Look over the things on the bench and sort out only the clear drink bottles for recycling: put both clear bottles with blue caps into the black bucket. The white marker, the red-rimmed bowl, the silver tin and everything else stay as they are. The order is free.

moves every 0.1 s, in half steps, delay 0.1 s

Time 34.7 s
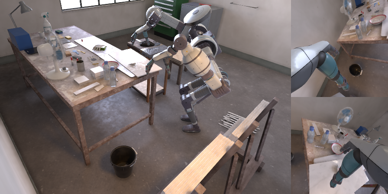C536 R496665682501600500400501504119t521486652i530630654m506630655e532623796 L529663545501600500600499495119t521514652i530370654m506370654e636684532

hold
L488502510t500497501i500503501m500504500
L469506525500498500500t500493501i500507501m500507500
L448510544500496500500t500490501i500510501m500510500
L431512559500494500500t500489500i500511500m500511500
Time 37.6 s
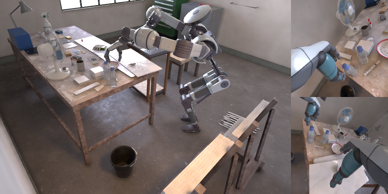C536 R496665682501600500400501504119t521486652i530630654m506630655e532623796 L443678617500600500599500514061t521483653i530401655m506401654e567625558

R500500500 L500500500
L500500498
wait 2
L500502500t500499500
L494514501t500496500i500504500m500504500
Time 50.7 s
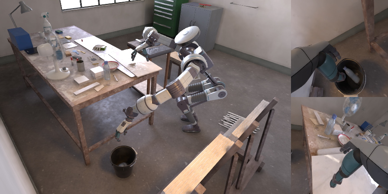C536 R496705682500600500400500504119t521486652i530630654m506630655e516677793 L461825548499600500562501578061t521483653i530402654m506402654e564696546

L501384520
L500384522
L500384522
L500384522
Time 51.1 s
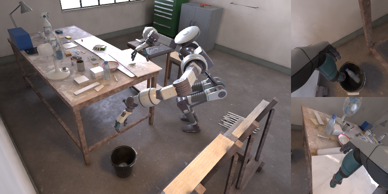C536 R496705682500600500400500504119t521486652i530630654m506630655e516677793 L461801552499600500562500578061t521483653i530402654m506402654e574690542

L500384524
L500384524
L500386526
L499386528
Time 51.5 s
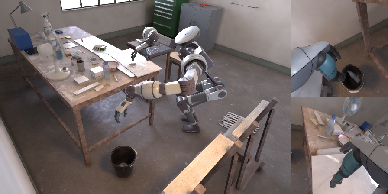C536 R496705682500600500400500504119t521486652i530630654m506630655e516677793 L461778557499600500562500578061t521483653i530402654m506402654e581685540

L499386530
L499384532
L501386533
L500388535
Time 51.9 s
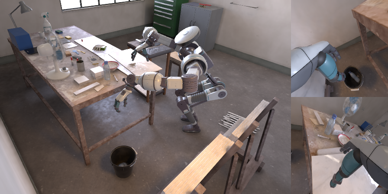C536 R496705682500600500400500504119t521486652i530630654m506630655e516677793 L461755563499600500562500578061t521483653i530402654m506402654e584679541

L500388536
L499388538
L499390540500502498500
L499390542500512498500
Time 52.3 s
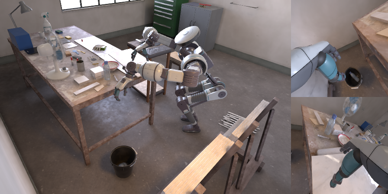C536 R496705682500600500400500504119t521486652i530630654m506630655e516677793 L461732570499600500562500578061t521483653i530402654m506402654e584670544

L497392544500522500500e502466513
L494394548500528500500e502470513
L489398553500530500500
L483402562500532500500
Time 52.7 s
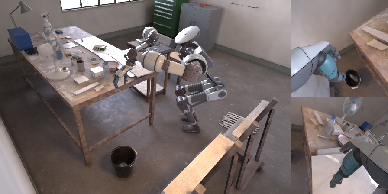C536 R496705682500600500400500504119t521486652i530630654m506630655e516677793 L460710579500600500572500570061t521483653i530402654m506402654e584662547

L478408567500532500500
L471418574500530500500
L462428581500530500500
L452444589500530500500
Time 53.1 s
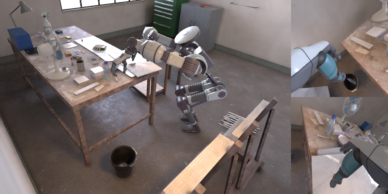C536 R497705682500600500400500504119t521486652i530630654m506630655e516677793 L455691592500600500585500552061t521483653i530401654m506402654e580652553

L447456594502530500500
L445468598502530500500
L443476598502530502500
L442484600502530502500
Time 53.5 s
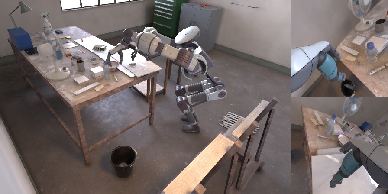C536 R496705682500600500400500504119t521486652i530630654m506630655e516677793 L445681611501600500595499533061t521483653i530401654m506402654e570643564

L442490600502528502500e436490552
L440496601500524502500e433492558
L443502598502516500500
L451504583502508500500
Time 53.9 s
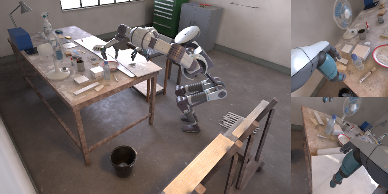C536 R496705682500600500400500504119t521486652i530630654m506630655e516677793 L433678632500600500599500513061t521483653i530401654m506402654e557640576

L465504561
L480502531
hold
L500500498
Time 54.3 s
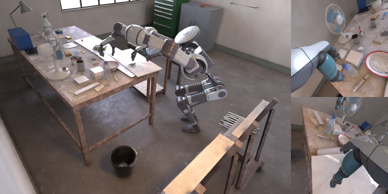C536 R496705682500600500400500504119t521486652i530630654m506630655e516677793 L425679645501600500600499510061t521483653i530401654m506402654e548638586

hold
L498502500t500498500i500502500m500501500
R500500500 L492514501t500495500i500505500m500505500
L486530500t500495500
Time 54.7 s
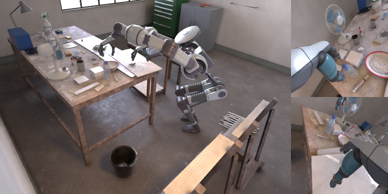C536 R496705682500600500400500504119t521486652i530630654m506630655e516677793 L425679645500600500600500510061t522483653i530402654m506402654e548638586

L480550501t500495500i500505500m500505500
L478560500t500496500i500504500m500504500
L484558501i500504500m500504500
L492546501t500497500i500504500m500504500
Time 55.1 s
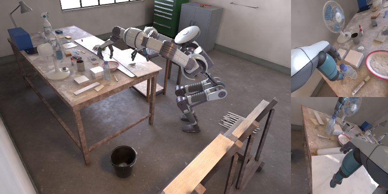C536 R496705682500600500400500504119t521486652i530630654m506630655e516677793 L422687645500600500599499510049t522477653i530408654m506408654e546641586

L500532500t500497500i500504500m500504500
L502524500t500496500i500504500m500504500
L500512500i500504500m500504500
Lt500496500i500504500m500504500
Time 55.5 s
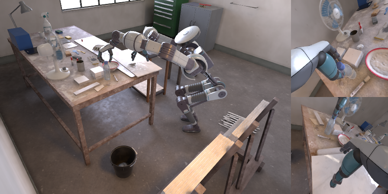C536 R496705682500600500400500504119t521486652i530630654m506630655e516677793 L421695645500600500600500510041t522474653i530413654m506413654e545643585

Lt499496500i500504500m500504500
Lt499496500i500504500m500504500
Lt500496500i500504500m500504500
Lt500496500i500504500m500504500
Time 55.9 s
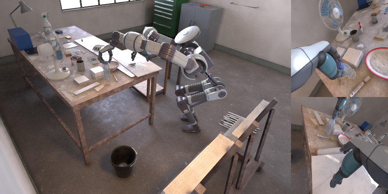C536 R496705682500600500400500504119t521486652i530630654m506630655e516677793 L421695645500600500600500510031t521469653i530418654m506418654e545643585

Lt500496500i500504500m500504500
Lt500496500i500501500m500504500
Lt500501500i500499500m500504500
Lt500497500i500502500m500500499
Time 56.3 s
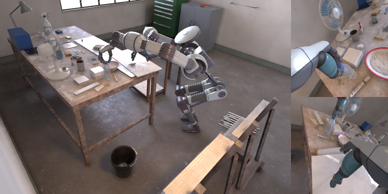C536 R496705682500600500400500504119t521486652i530630654m506630655e516677793 L421695645500600500600500510025t521466653i530421655m506422654e545643585

Lt501493498i500505499m500501499
Lt501490498i500506499
hold
Li499506498m500503499
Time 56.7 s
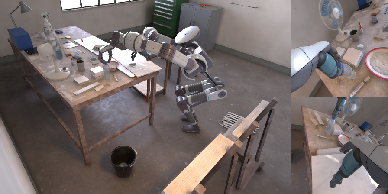C536 R496705682500600500400500504119t521486652i530630654m506630655e516677793 L421695645500600500600500510023t522465653i530421655m506422654e545643585

L500492500t500492498i499507498
L500472500t500491498
L501448494m500503499
L507428485
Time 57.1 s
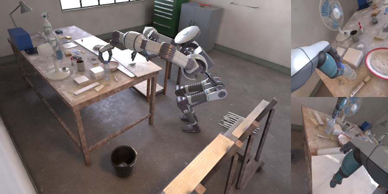C536 R496705682500600500400500504119t521486652i530630654m506630655e516677793 L421693645500600500599500510023t521465653i530421655m506422654e545642586

L516426464500498500500
L528440434500496500500t501490498
L536462407500488500500i500507498
R500500498 L541484393500476500500e552506446
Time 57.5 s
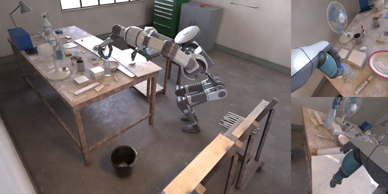C536 R496705682500600499400500504119t521486652i530630654m506630655e516677793 L424680638500600500599500511023t521465653i530421655m506422654e549639583

L543496392498468500500t501489497i500508498m500504499e551506450
L545500394498464500500t501488497
L545500394500464500500
L545500392500464498500
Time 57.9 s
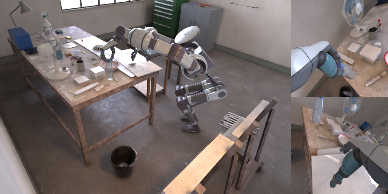C536 R496705682500600500400500504119t521486652i530630654m506630655e516677793 L432678616499600500595500531022t521465653i530421655m505422654e560640573

L543500390498464498500
L543504392498464498500
L543510394498464500500
L540520395498464500500
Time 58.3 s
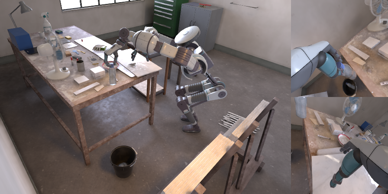C536 R496705682500600500400500504119t521486652i530630654m506630655e516677793 L442678594500600501585500553022t521465653i530421655m505422654e570642565

L539538401498464498500e530528465
L533562412500464498500
L527582427500470498500
L519598448498482498500
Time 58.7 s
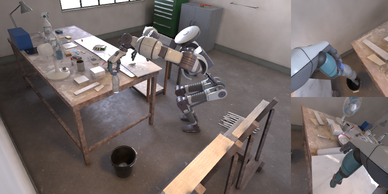C536 R497705682500600500400500504119t521486652i530630654m506630655e516677793 L450685574499600501568500573022t521465653i530421655m505422654e577648557

L512608468
L505614485498498500500
L501616492
L500618498
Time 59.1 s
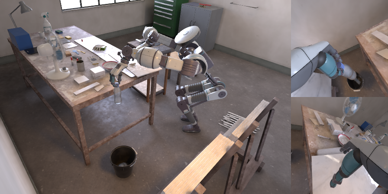C536 R496705682500600500400500504119t521486652i530630654m506630655e516677793 L453706567500600500562500578022t521465653i530421655m505422654e580657551

L500616498
L503616494
L504614489
L507614483
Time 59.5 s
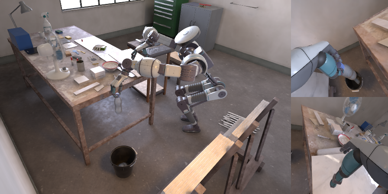C536 R496705682500600500400500504119t521486652i530630654m506630655e516677793 L453730566500600500562500578022t521464653i530421655m505422654e579665548

L510614479e501550482
L511612473
L514610466
L517606462
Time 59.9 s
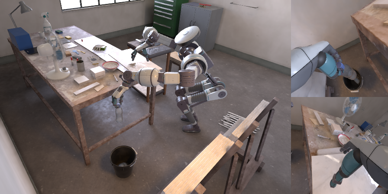C536 R496705682500600500400500504119t521486652i530630654m506630655e516677793 L455754562500600500562500578022t521464653i530421655m505422654e579674544

L520604457
L523604451
L523602447
L526598444
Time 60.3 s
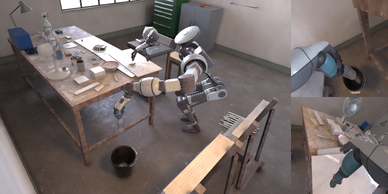C536 R496705682500600500400500504119t521486652i530630654m506630655e516677793 L459775553500600500562500578022t521464653i530421655m505422654e580683541

L526594442
L529594440
L529594438
L529592438
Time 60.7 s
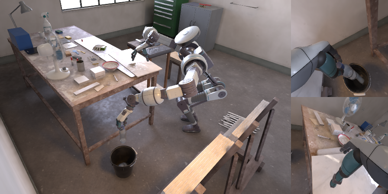C536 R496705682500600500400500504119t521486652i530630654m506630655e516677793 L465795541500600500562499578022t521464653i530421655m505422654e583690539

L526584444
L522570455
L513546470
L507520485
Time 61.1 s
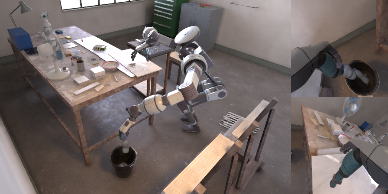C536 R496705682500600500400500504119t521486652i530630654m506630655e516677793 L470813530500600501562499578022t521465653i530421655m505422654e584696538

hold
hold
hold
hold
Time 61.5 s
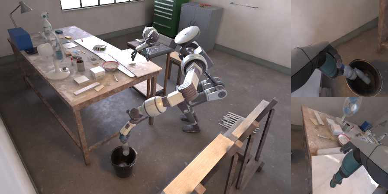C536 R496705682500600500400500504119t521486652i530630654m506630655e516677793 L471815528500600500562500578022t521465653i530421655m505422654e584697538

hold
L498500502
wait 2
L500500500
hold
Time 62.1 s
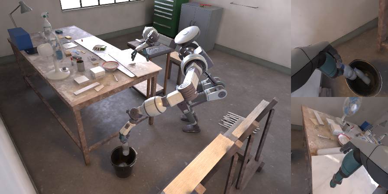C536 R496705682500600500400500504119t521486652i530630654m506630655e516677793 L471815529500600500562500578022t521465653i530421655m505422654e583696538

L502502500
L506520503
L511544504
L515572505
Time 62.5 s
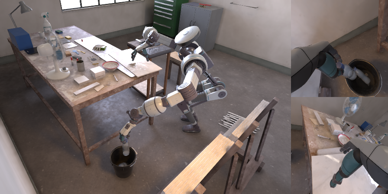C536 R497705682500600500400500504119t521486652i530630654m506630655e516677793 L471818529500600500562500578022t521464653i530421655m505422654e583697538

L517590505
L517600507
L513602506
L510602504
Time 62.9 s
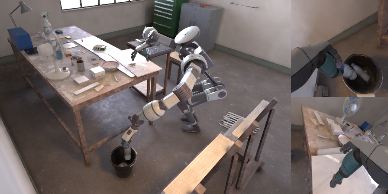C536 R496705682500600500400500504119t521486652i530630654m506630655e516677793 L474833530500600500562500578022t521464653i530421655m505422654e575700541

L506602503
L502602502
L500602502
L500602500
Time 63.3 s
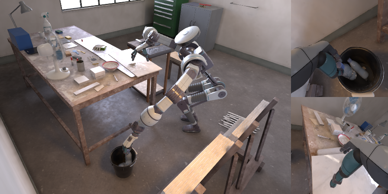C536 R496705682500600500400500504119t521486652i530630654m506630655e516677793 L476857530501600500562499578022t521464653i530421655m505422654e562709547

L500600500
L500592502
L498580502
L498562500
